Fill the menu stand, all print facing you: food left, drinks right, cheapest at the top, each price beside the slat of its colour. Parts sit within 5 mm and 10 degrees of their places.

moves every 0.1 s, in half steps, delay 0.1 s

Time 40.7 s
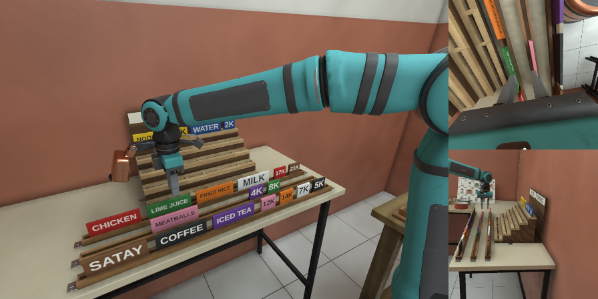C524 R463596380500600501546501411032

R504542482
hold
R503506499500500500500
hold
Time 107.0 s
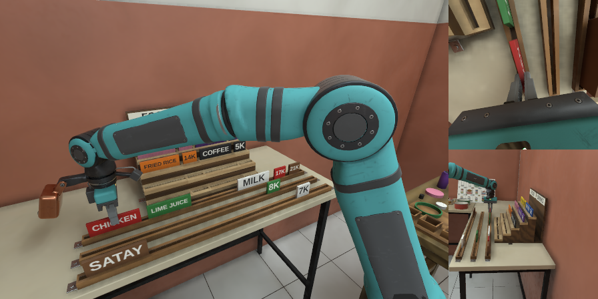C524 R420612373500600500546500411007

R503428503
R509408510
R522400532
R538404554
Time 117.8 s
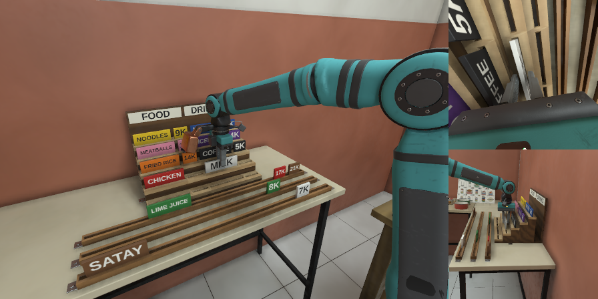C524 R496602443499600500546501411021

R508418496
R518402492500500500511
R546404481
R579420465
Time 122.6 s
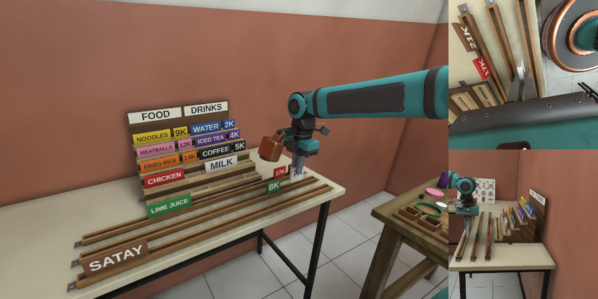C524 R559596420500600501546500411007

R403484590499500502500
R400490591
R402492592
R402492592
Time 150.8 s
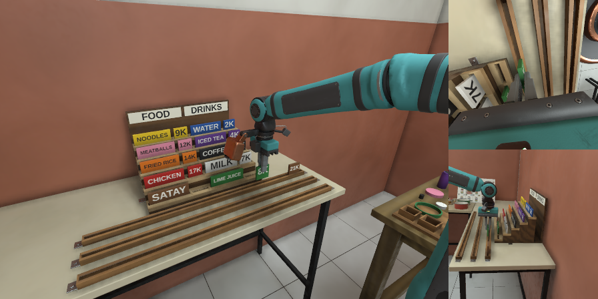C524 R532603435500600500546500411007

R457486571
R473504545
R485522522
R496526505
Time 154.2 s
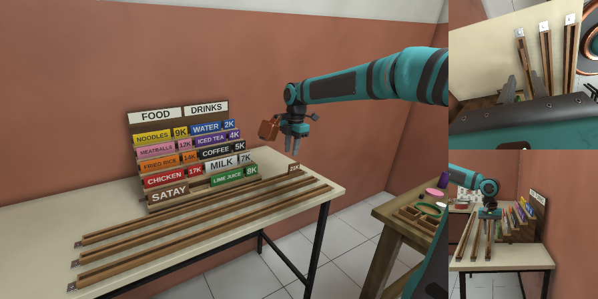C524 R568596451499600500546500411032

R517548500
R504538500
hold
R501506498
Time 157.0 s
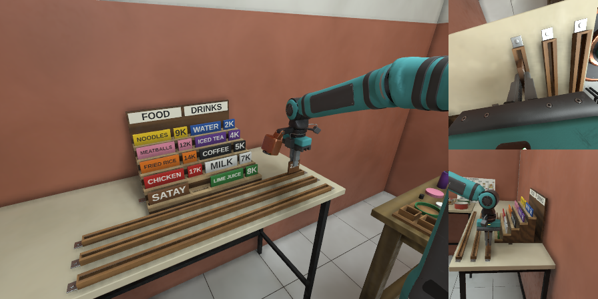C524 R569607451501600500546500411007

R375468456
R365472450
R359476450
R357478449
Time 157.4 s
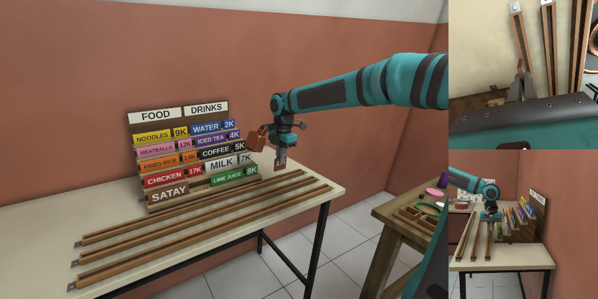C524 R549602444501600500546500411007

R357478449
R357478449
R359476450
R359478450
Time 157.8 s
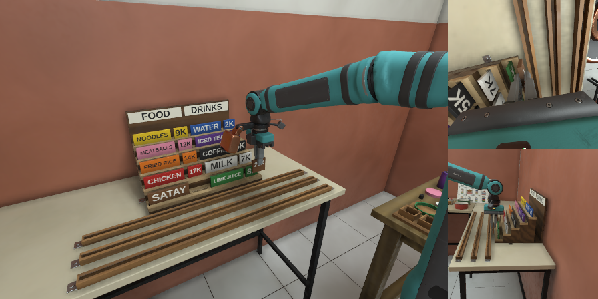C524 R526599436501600500546500411007

R357476449
R357478449
R359476450
R360470451
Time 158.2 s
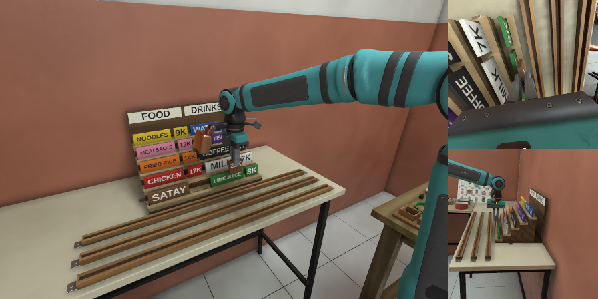C524 R504595428501600500546500411007

R364460452
R380434456
R402418464
R438448477
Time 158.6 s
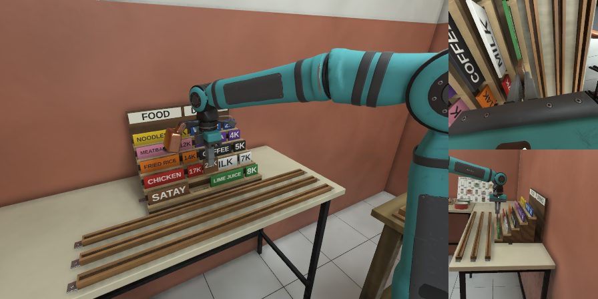C524 R482589421501600500546500411007

R469504486
R489572494499500502500
R499612497
R503614499
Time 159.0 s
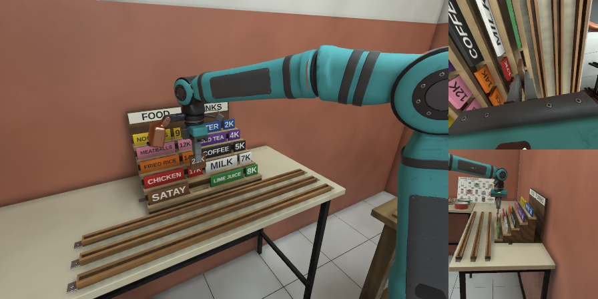C524 R476587419501600500546500411007

R503594499
R503556499
hold
hold
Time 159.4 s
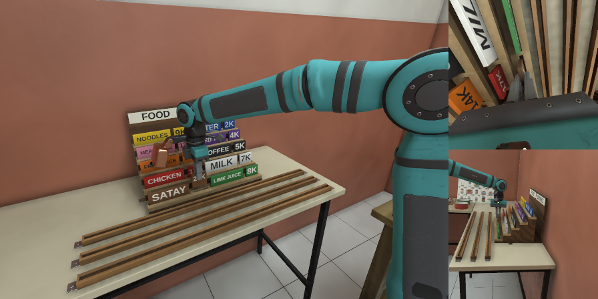C524 R476604419500600500546500411007

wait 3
R503496499
R504496500
hold
hold
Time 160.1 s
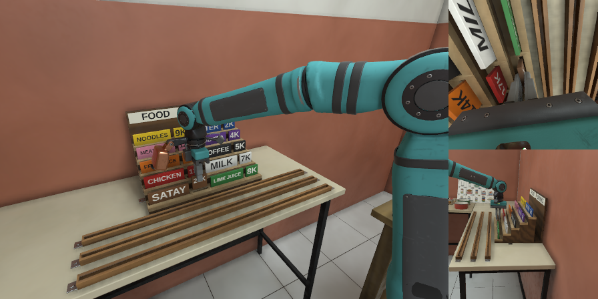C524 R477605419500600500546500411007

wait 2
R501504498
R501512498
R501522498
R501528498
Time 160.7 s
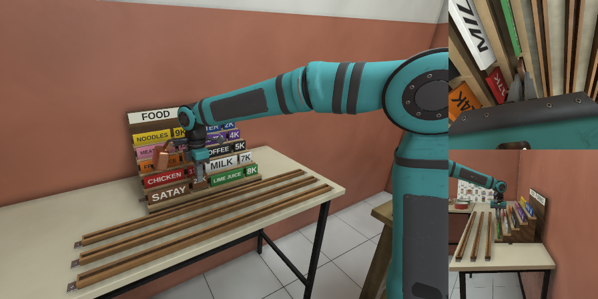C524 R476606419500600500546500411007

R503524499
R503518497502500501514
hold
hold
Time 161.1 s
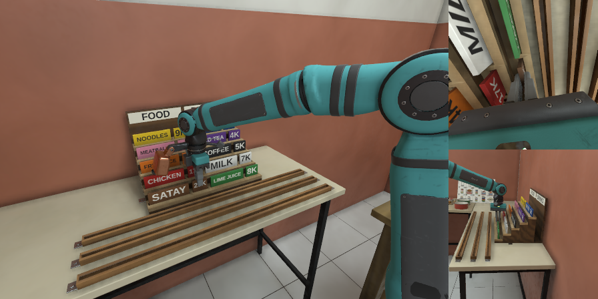C524 R476610419500600500546500411013

hold
R500494500
R501472498
R503448499
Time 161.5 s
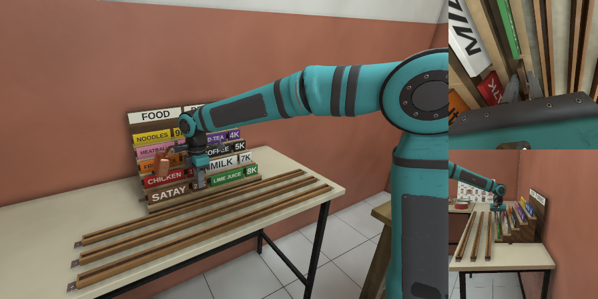C524 R476610419500600501546501411021

R505420493
R509406486
R516396468
R528394448500500500540
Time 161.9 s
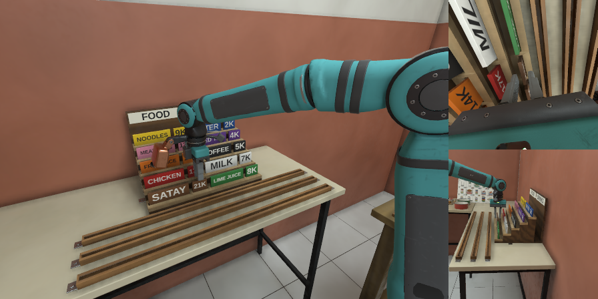C524 R477601418500600501546501411021

R538400426500500500540
R548410411500500500540
R552422400498500499540
R555430397498500499540
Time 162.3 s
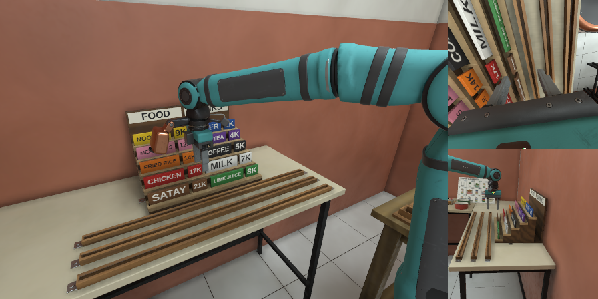C524 R483584407500600501546501411076

R554432394498500499523
R555432397
R550434405
R542444420
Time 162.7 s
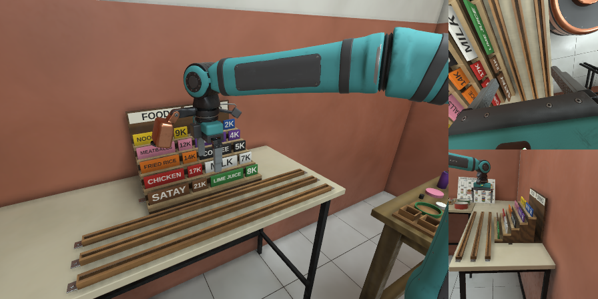C524 R491573390500600501546501411110

R528478448
R515514471
R506526489
R503520497
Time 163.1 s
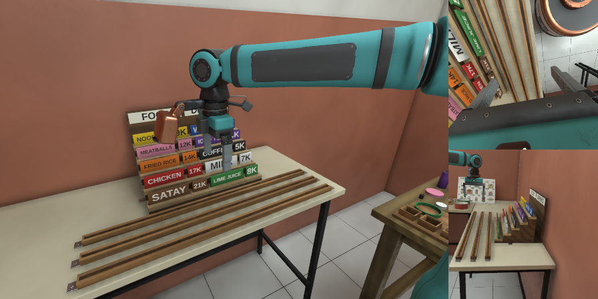C524 R495570382500600500546500411110

hold
hold
hold
hold
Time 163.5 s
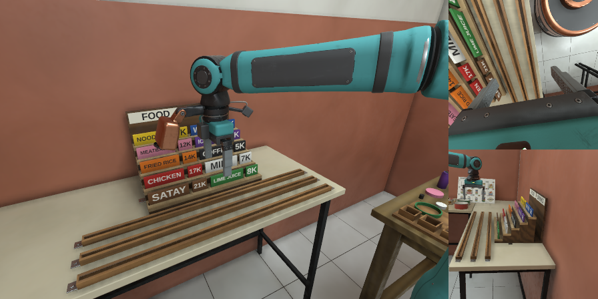C524 R496572382500600500546500411110

hold
hold
hold
hold
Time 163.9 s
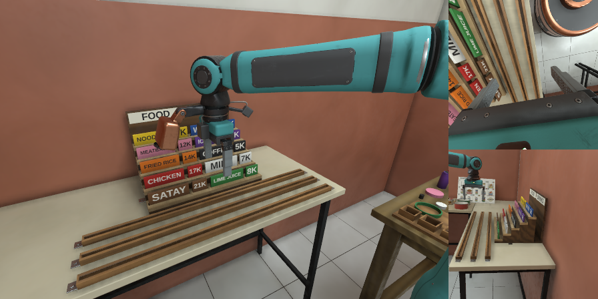C524 R496572382500600500546500411110

hold
hold
hold
hold
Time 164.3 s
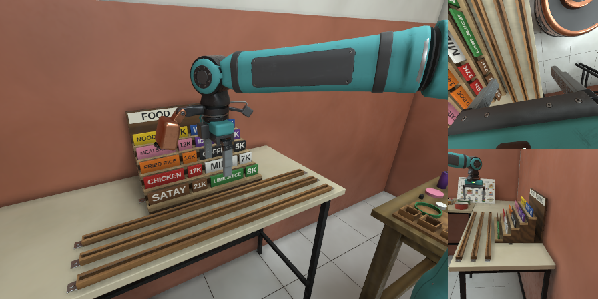C524 R496572382500600500546500411110

done
